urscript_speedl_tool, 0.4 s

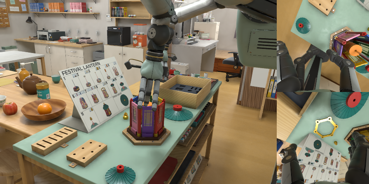R 95 323 1194, -25 96 -12, 34 -3 -94, 126, tips 0 -83 140, 23 83 142, 0 82 142, -23 81 142. L 32 296 751, -15 99 -6, 2 6 100, 18, tips 0 19 145, 23 -100 131, 0 -17 147, -23 -101 131. Base. Camera 1310, 0 33 94, 100 -1 0

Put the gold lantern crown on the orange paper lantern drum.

speedl(in_tool([-0.081, 0.036, 0.226, 0.10, 0.60, 0.69]), a=5) # right
rq_move(0) # right
set_thumb([0.000, 0.000, 0.000]) # right
set_index([0.000, 0.000, 0.000]) # right
set_middle([0.000, 0.000, 0.000]) # right
set_ring([0.000, 0.000, 0.000]) # right
speedl(in_tool([0.131, -0.242, 0.022, -0.12, -0.34, -0.03]), a=5) # left
rq_move(218) # left
set_thumb([0.000, 0.000, 0.000]) # left
set_index([0.000, 0.000, 0.000]) # left
set_middle([0.000, 0.000, 0.000]) # left
set_ring([0.000, 0.000, 0.000]) # left
set_base([0.000, 0.000, -0.002])
